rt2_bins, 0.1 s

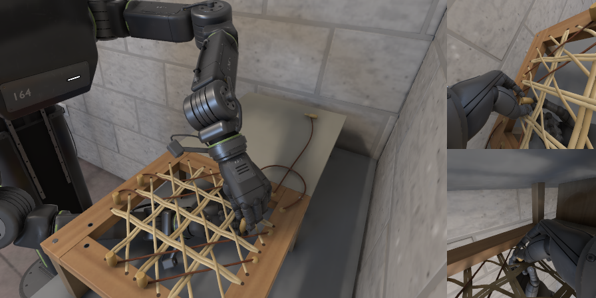R 613 -21 868, 71 -33 63, 58 78 -25, 0, tips 14 33 105, 14 48 106, 6 38 53, -9 36 47, -18 35 43. L 618 -17 899, 12 9 -99, -85 52 -5, 9, tips 13 -24 104, 13 -55 105, 6 -36 62, -8 -34 55, -18 -32 49. Base. Camera 731 -315 1261, -39 73 -56, 87 49 3

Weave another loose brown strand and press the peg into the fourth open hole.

0 128 128 128 128 128 128 255 128 128 128 128 128 128 128 128 128 128 128 128 128 128 128 128 128 128 128 128 128 233 128 126 128 128 130 128 128 128 128 128 128 128 128 128 128 128 128 128
